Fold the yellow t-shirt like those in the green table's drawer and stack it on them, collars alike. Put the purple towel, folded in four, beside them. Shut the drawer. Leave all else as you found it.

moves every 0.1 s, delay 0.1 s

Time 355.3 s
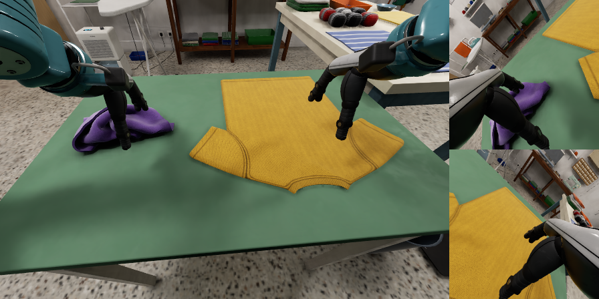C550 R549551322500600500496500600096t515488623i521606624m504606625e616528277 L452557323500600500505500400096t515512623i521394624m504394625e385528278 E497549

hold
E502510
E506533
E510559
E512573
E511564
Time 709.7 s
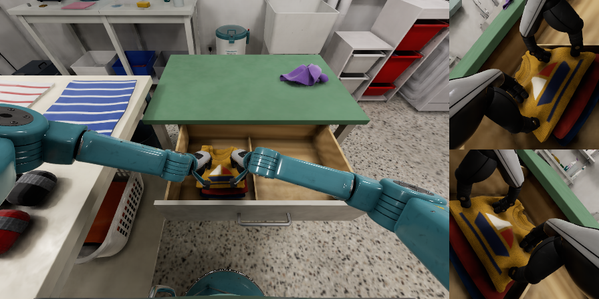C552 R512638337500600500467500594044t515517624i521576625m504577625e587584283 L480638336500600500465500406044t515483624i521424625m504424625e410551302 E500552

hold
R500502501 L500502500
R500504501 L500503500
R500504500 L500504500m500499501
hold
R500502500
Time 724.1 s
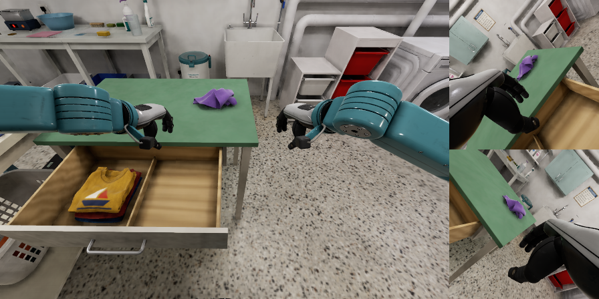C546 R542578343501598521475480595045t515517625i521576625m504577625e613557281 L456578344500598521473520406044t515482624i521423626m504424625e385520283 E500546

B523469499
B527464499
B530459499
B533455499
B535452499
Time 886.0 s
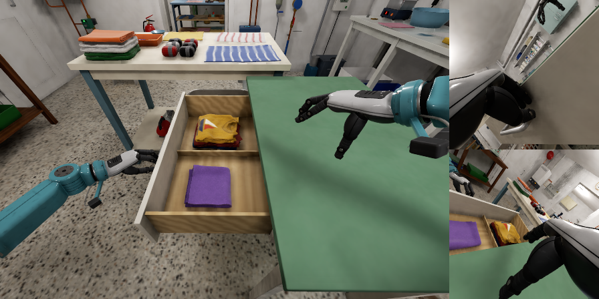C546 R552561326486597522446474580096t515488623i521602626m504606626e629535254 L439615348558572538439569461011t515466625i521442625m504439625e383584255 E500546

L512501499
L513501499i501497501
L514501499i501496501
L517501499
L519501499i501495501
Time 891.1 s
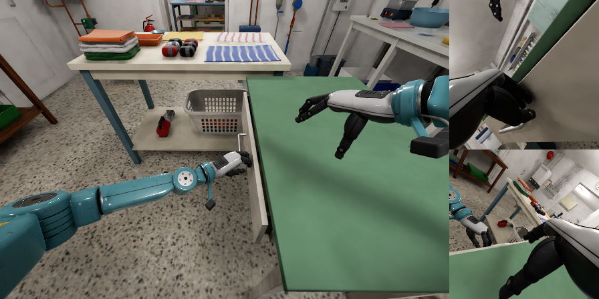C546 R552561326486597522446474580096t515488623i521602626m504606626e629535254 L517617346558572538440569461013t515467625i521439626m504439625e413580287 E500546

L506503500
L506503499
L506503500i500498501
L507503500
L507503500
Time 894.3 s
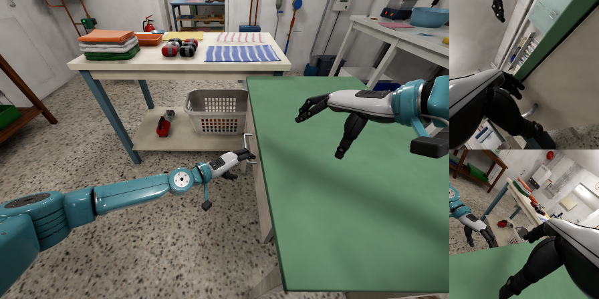C546 R552561326486597522446474580096t515488623i521602626m504606626e629535253 L512615345558572537440569461082t515500625i521399624m504407626e407579286 E500546

L483493497i500497500
L483494497i500498500
L484494497
L484494497
L484493497
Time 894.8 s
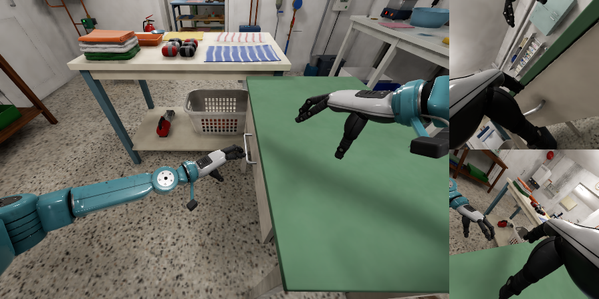C546 R552561326486597522446474580096t515488623i521602626m504606626e629535253 L503612344558572537440569461096t515512623i521396625m504394626e399576283 E500546

L484493497
L484493497
L483493497
L484492497
L484493497
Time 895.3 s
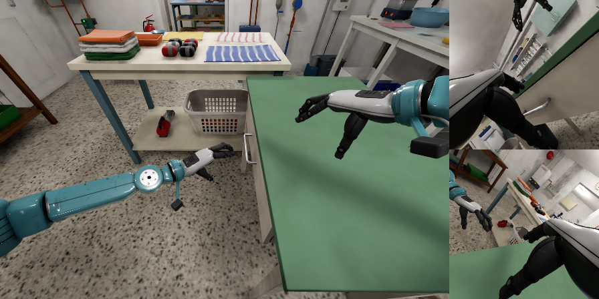C546 R552561326486597522446474580096t515488623i521602626m504606626e629535253 L494608343558572537440569461096t515512623i521396625m504394626e392574278 E500546

L484493498
L484492497
L485492497
L485492497
L484492497
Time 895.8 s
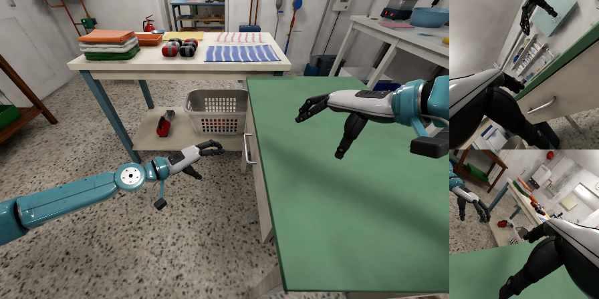C546 R552561326486597522446474580096t515488623i521602626m504606626e629535253 L486604341558572537440569461096t515512623i521396625m504394626e385573272 E500546

L484492497
L484492497
L486493498
L492496499
hold
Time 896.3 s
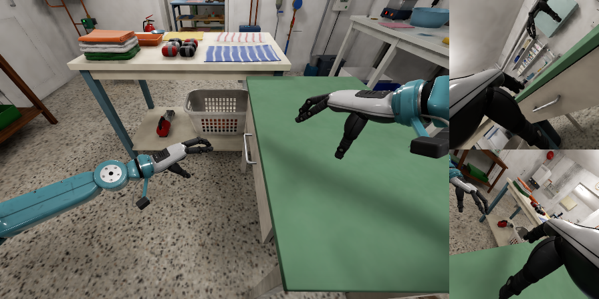C546 R552561326486597522446474580096t515488623i521602626m504606626e629535253 L478599340558572537440569461096t515512623i521396625m504394626e381572266 E500546

hold
hold
hold
hold
hold
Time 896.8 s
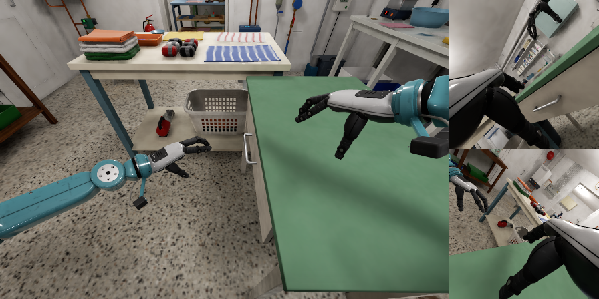C546 R552561326486597522446474580096t515488623i521602626m504606626e629535253 L477600340558572537440569461096t515512623i521396625m504394626e381573266 E500546

hold
hold
hold
hold
hold
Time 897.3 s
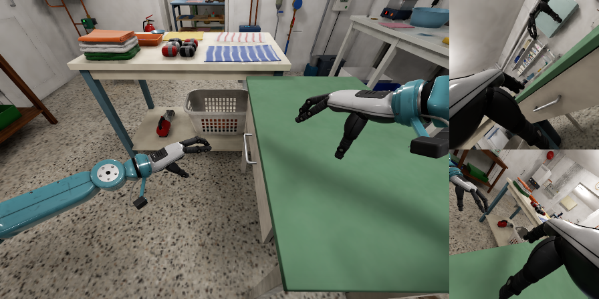C546 R552561326486597522446474580096t515488623i521602626m504606626e629535253 L477600340558572537440569461096t515512623i521396625m504394626e381573266 E500546

done
